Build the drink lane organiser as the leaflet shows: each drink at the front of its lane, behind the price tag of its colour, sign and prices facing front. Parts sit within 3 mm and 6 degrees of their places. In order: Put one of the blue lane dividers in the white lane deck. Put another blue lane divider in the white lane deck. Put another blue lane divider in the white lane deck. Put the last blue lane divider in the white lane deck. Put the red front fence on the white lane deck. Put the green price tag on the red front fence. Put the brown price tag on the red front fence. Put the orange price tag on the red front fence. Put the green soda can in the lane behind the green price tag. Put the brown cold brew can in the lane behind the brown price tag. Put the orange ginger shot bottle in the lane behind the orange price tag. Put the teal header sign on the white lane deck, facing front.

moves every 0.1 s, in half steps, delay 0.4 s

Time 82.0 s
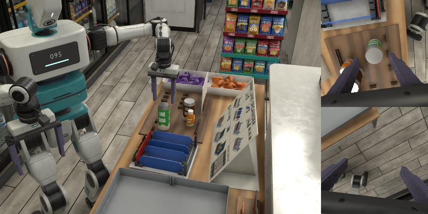C531 R405681467500600500422500437128e335635482 L503698592500600500404500529073e497638666

L500508500
L500500500
L500500500500502500467
hold
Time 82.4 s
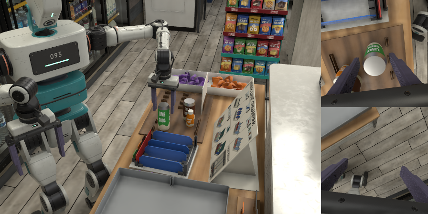C531 R405681467500600500422500437128e335635482 L502712591500600500404500529073e498641666

L500500500500500500500
hold
hold
hold
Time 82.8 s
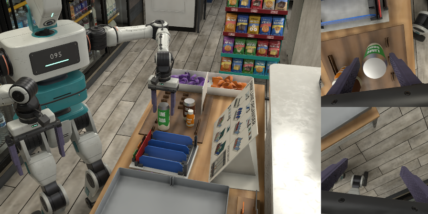C531 R405681467500600500422500437128e335635482 L502713591500600500404500529073e498641666

hold
hold
L499474499
L500446494
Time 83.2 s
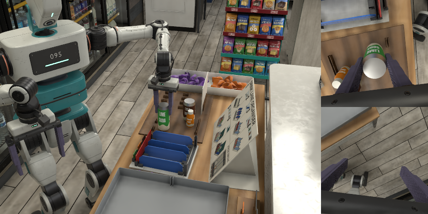C531 R405681467500600500422500437128e335635482 L502713591500600500404500529052e498641666

L496430483
L493428469
L491436448e519480444
L488450427e524480421
L484470412e523488407
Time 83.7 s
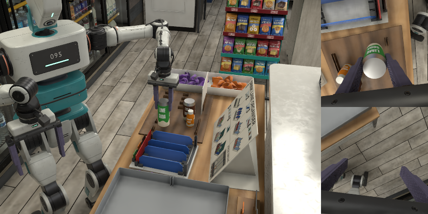C531 R405681467500600500422500437128e335635482 L502707590500600500404500529052e498640665

L482486402e517492399
L482494399e510492400
L482494399e503494402
L482492399e494490400
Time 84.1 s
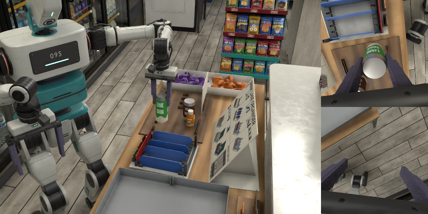C531 R405681467500600500422500437128e335635482 L500693577500600500404500529052e502636654

L482494399
L482492399
L482494402
L486514430
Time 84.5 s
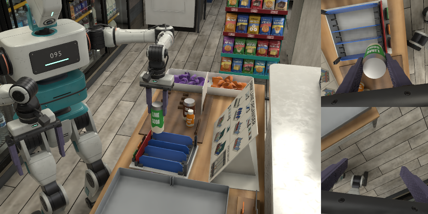C531 R405680467500600500422500437128e335635482 L495691555500600501404500529052e504635631

L494530459
L499524483
hold
hold
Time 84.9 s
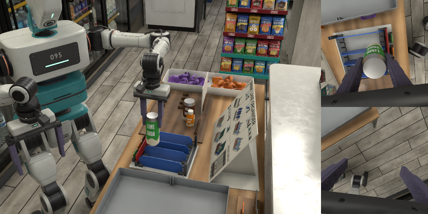C531 R405681467500600500422500437128e335636482 L491691535500600501404499529052e499634609

hold
L503516500500498500500
L503534500
L503544500
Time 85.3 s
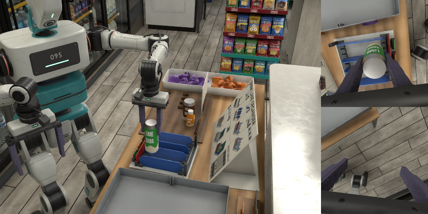C531 R405681467500600500422500437128e335636482 L490695530500600500404500529052e498636604

L501544501e500512500
L499542501
L499536501
L499530501
